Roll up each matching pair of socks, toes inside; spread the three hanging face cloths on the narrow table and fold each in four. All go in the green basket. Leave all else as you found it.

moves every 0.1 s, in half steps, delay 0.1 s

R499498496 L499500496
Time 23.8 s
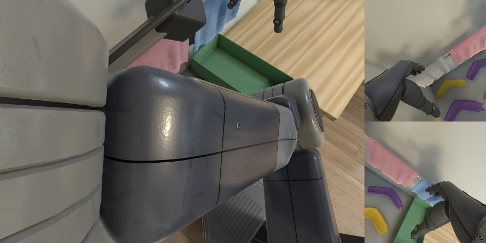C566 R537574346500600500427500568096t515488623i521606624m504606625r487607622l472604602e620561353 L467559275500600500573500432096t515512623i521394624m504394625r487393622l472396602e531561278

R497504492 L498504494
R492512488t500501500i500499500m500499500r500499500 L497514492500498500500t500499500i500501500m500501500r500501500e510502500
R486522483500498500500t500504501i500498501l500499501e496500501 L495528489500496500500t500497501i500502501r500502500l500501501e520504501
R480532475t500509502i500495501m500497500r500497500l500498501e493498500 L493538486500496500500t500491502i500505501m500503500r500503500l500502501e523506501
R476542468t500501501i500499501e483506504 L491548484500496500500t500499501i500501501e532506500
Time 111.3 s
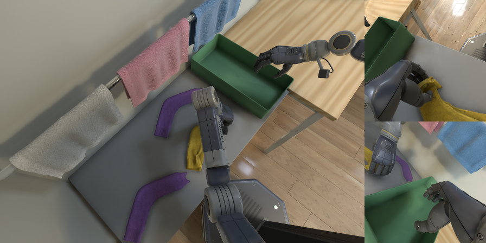C566 R578658370475597507407474525064t515507624i521586625m504586625r487587622l473589609e673599313 L531686325480597485409476465029t516472623i521429624m504427625r488430621l472427609e523647253

L502498499499500503500t500502501i500499501m500500501r500502500l500502500
L502500496498500504500t500498500i500501500m500501500r500503500l500503500
L502498496498500504500t500501500i500501500r500504500l500504500
L501498497499500503500t500496499i500504499m500503499r500503500l500503500
L499498498499500503500t500502500i500499500m500501500
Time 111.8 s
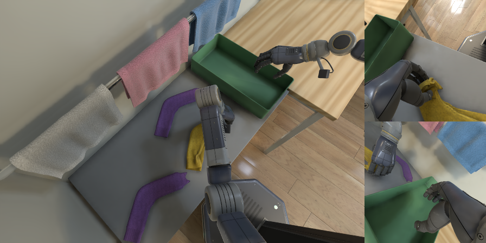C566 R578658370475597507407474525064t515507624i521586625m504586625r487587622l473589609e673599313 L531686325477596484410473465026t515472623i521432625m504430625r488434621l472432609e523646254

Lt500496500i500501500m500501500
Lt501493499i500503500m500501500
Lt501489498i500505499m500503499
Li500505499m500503499r500501500l500502500
Lt500497500r500502500
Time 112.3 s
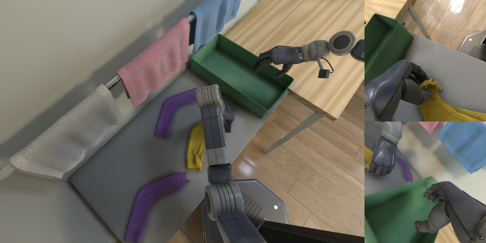C566 R578658370475597507407474525064t515507624i521586625m504586625r487587622l473589609e673599313 L531686325476596483410472466014t516463622i521435624m504432624r488434621l472432609e523646254

Lt499502500i500500501m500501500r500503500l500503500
Lt499504501
Lt499504501m500500501
Lt500504501i500499500r500501500
Ll500501500
Lt500502501r500501500
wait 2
Lt500502500r500498500l500498500
Lm500502500r500497500l500497500
L498498497502500499500t500503500r500496500l500496500
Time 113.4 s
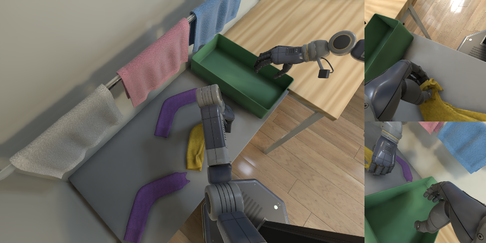C566 R578658370475597507407474525064t515507624i521586625m504586625r487587622l473589609e673599313 L531686325477596483410472466021t515470624i521434625m504433625r488437621l472435609e523646254

Lt500500501i500503500m500504500r500500501l501500500
L497498495t500496500i500501500m500500499r500503500l501503500
L497498495502500496500t501490498i500504499m500501499r500504500
L495496496503500491500t501486496i500506498m500502499r500504500l500504500
L495496496506500484500
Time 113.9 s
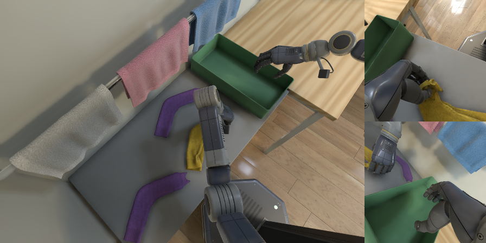C566 R578658370475597507407474525064t515507624i521586625m504586625r487587622l473589609e673599313 L530685325480597485409476465010t516462623i521439624m504436624r488439622l473437609e522647253

L495496496509500477500e502510492
L492494496509500474500i500502500
L494494495511500473500m500501500l500501500
L494494495511500473500i500503500m500502500r500501500
L494496495510500472500t500496499
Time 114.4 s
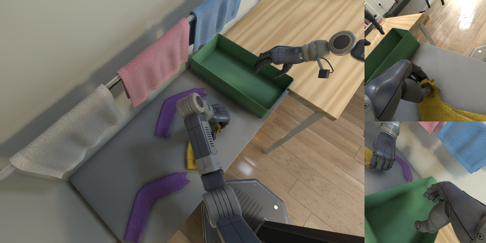C566 R578658370475597507407474525064t515507624i521586625m504586625r487587622l473589609e673599313 L529684324507600495407505464005t516459622i521440624m504438624r488440622l472439609e521649250

L492496496510500472500r500502500l500501500
L492496496511500473500i500503499m500502500
L494496495511500473500t500498500l500501500
L494496495510500472500t500499500i500502499m500501500l500501500
L491498494510500472500t500500501i500502500r500501500l500501500
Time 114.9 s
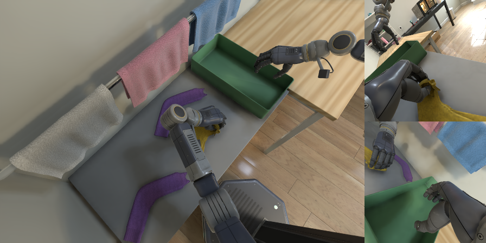C566 R578658370475597507407474525064t515507624i521586625m504586625r487587622l473589609e673599313 L528683324533594505412533466004t516459622i521440624m504439625r488442622l472440609e519650248

L491498494510500472500t500502501i500501500l500501500
L494498495510500472500t500502501
L492498496511500473500r500502500l500501500
L492498496511500473500t500502500l500501500
L494498495510500476500i500499500
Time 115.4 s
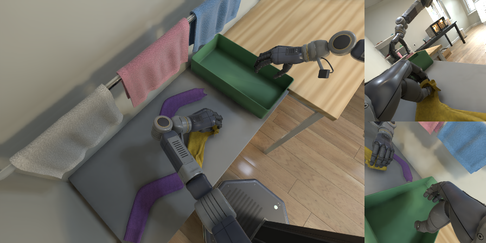C566 R578658370475597507407474525064t515507624i521586625m504586625r487587622l473589609e673599313 L527682323557581514424558471007t516462624i521440625m504439625r488444622l472442609e517649248

L494500495508500480500
L497500495504500485500t500501501m500500501
L498498497503500491500
hold
hold
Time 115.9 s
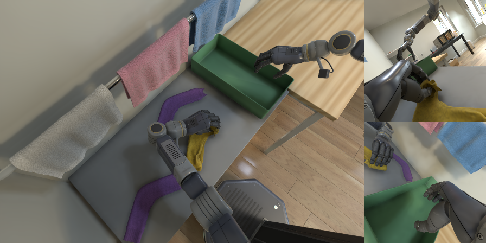C566 R578658370475597507407474525064t515507624i521586625m504586625r487587622l473589609e673599313 L527682323565574518430567473009t515464624i521439625m504439626r488444622l472442609e514648249

L499498496499500506500l500501500
L499498496497500509500t500501500r500499500l500499500
L498498497494500516500t500503500i500499501m500499500r500496500l500496500
L496496498491500523500t500505500i500497501m500498500r500492500l500493500
L496494498489500527500t500507500i500496501m500496500r500491499l500493500
